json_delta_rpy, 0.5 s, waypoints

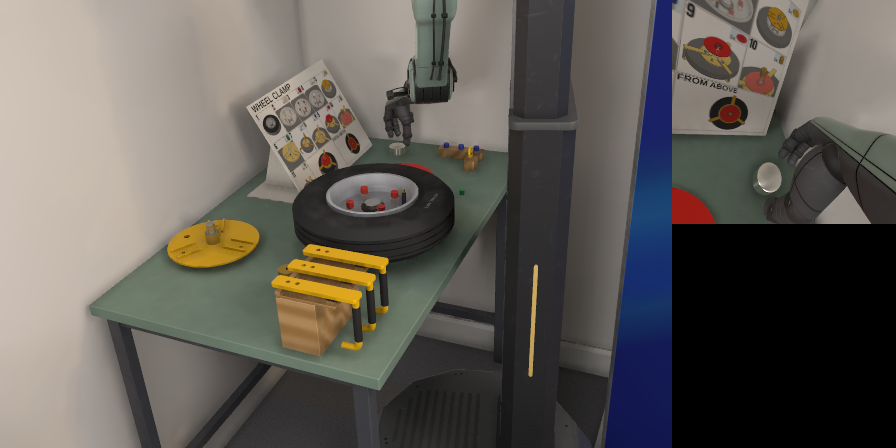R 259 -643 794, 0 0 -100, 56 -83 0, 62, tips 19 16 149, 31 97 150, 8 96 150, -13 48 80. Base. Camera -68 1448 1647, 22 -85 -47, -97 -21 -8

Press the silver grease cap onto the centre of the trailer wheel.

{"arm": {"position": {"x": 5.9, "y": -0.1, "z": -10.4}, "rotation": {"roll": -0.2, "pitch": -0.5, "yaw": 0.1}, "thumb": {"thumb_x": 0.1, "thumb_y": -0.1, "thumb_z": 0.0}, "index": {"index_x": 0.0, "index_y": 0.1, "index_z": 0.0}, "middle": {"middle_x": 0.0, "middle_y": 0.1, "middle_z": 0.0}, "ring": {"ring_x": 0.0, "ring_y": 0.0, "ring_z": 0.5}}}
